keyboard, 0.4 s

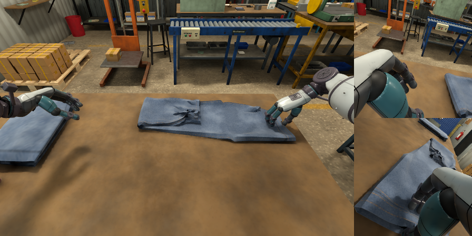R 480 570 582, -7 100 0, -100 -7 -1, 41, tips 21 22 154, 30 82 155, 6 85 156. L -389 422 496, 65 73 20, 30 0 -95, 45, tips 21 -25 153, 30 -91 155, 6 -91 155. Base. Head 0 43. Camera 593, 0 68 73, 100 0 0

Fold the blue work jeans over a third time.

R> r1 x20 thumb 1 6 0 middle 0 5 0
